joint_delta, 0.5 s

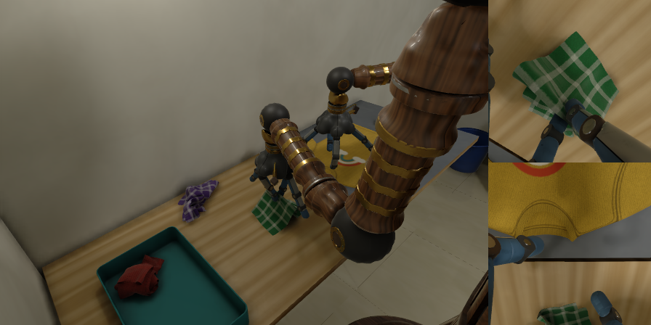R joints 61 47 -110 107 43 -87 -80, 536 -183 124, 1 0 -100, -70 71 -1, 90, tips 0 -55 179, 146 0 157, 0 55 179, -145 0 158. L joints 11 5 -32 98 3 -102 -69, 544 82 92, 0 0 -100, 1 100 0, 0, tips 0 6 182, 126 0 173, 0 -13 183, -123 0 175. Torso joints 597. Base. Camera -43 625 778, 67 -48 -57, -63 -78 -8

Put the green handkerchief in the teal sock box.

R500500500500500500500501t500500500i500500500m500500500r499500499 L516477515597483432467500t500461473i504500497m500552455r495500496 B500500500
